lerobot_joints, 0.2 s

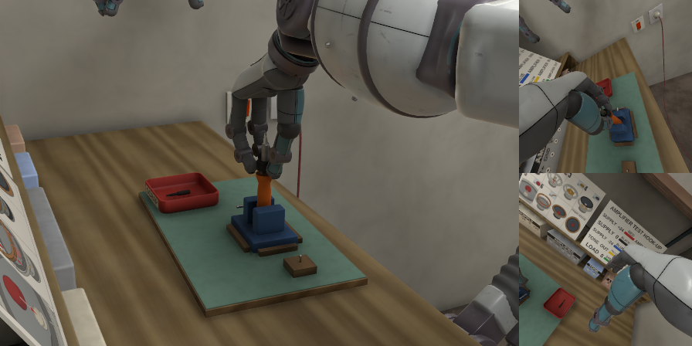R joints 55 136 -24 132 107 -31 29, 535 -450 315, 0 0 -100, 100 0 0, 119, tips 21 -14 152, 30 130 154, 6 130 155. L joints 124 21 -92 124 73 -55 24, 489 -201 127, 0 1 -100, -12 99 1, 13, tips 22 -43 153, 34 -76 155, 9 -76 154. Torso joints 290. Camera 963 510 451, -51 -78 -37, -84 54 2
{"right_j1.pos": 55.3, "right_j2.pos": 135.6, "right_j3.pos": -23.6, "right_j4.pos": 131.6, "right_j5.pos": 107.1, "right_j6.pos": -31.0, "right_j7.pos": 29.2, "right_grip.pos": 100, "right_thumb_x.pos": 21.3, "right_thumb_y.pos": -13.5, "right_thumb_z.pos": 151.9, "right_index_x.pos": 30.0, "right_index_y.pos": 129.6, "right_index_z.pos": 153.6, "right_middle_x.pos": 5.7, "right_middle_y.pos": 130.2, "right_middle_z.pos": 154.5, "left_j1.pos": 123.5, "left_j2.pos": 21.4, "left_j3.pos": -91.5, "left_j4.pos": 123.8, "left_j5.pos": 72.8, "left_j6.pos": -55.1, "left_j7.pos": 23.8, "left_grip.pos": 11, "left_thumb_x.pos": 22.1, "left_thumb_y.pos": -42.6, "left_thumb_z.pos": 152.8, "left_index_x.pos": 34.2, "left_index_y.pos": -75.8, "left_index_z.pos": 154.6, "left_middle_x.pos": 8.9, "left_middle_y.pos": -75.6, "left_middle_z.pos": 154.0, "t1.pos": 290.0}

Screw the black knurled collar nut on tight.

{"right_j1.pos": 55.4, "right_j2.pos": 135.6, "right_j3.pos": -23.5, "right_j4.pos": 131.6, "right_j5.pos": 107.1, "right_j6.pos": -31.1, "right_j7.pos": 29.1, "right_grip.pos": 100, "right_thumb_x.pos": 21.2, "right_thumb_y.pos": -13.5, "right_thumb_z.pos": 151.9, "right_index_x.pos": 30.0, "right_index_y.pos": 129.5, "right_index_z.pos": 153.6, "right_middle_x.pos": 5.7, "right_middle_y.pos": 130.2, "right_middle_z.pos": 154.5, "left_j1.pos": 122.8, "left_j2.pos": 21.0, "left_j3.pos": -90.6, "left_j4.pos": 118.8, "left_j5.pos": 88.8, "left_j6.pos": -53.0, "left_j7.pos": -3.3, "left_grip.pos": 0, "left_thumb_x.pos": 23.0, "left_thumb_y.pos": -54.2, "left_thumb_z.pos": 149.2, "left_index_x.pos": 32.9, "left_index_y.pos": -69.0, "left_index_z.pos": 152.6, "left_middle_x.pos": 8.9, "left_middle_y.pos": -69.6, "left_middle_z.pos": 152.2, "t1.pos": 289.7}
